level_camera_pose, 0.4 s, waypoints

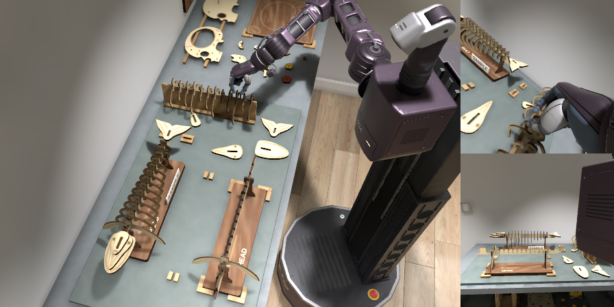R 29 1088 1035, -11 98 -17, -99 -9 11, 5, tips 12 27 105, 13 52 105, 6 36 62, -8 34 55, -18 33 50. Base. Camera 1289, 0 81 58, 100 0 0
R507772509489598483401491511005t500500500i500500500m500500500r500500500l500500500 B500500500

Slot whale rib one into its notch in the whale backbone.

R508779519486598486405491530006i499501500
